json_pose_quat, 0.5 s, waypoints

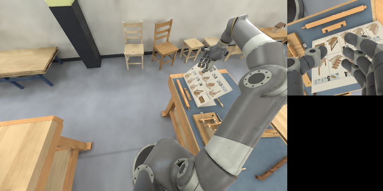R 728 201 357, -2 7 -100, 91 42 1, 30, tips 0 -28 176, 30 26 178, 0 26 178, -30 25 178. Base. Camera -5 201 868, 42 33 -84, 62 -78 0
{"arm": {"position": [0.728, 0.201, 0.357], "rotation": [0.026, -0.537, -0.843, -0.023], "gripper": 0.030, "thumb": [0.000, -0.028, 0.176], "index": [0.030, 0.026, 0.178], "middle": [0.000, 0.026, 0.178], "ring": [-0.030, 0.025, 0.178]}, "base": [0.000, 0.000, 0.000]}

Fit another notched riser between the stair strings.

{"arm": {"position": [0.748, 0.023, 0.338], "rotation": [0.028, -0.743, -0.668, -0.013], "middle": [0.000, 0.025, 0.178], "ring": [-0.030, 0.026, 0.178]}}
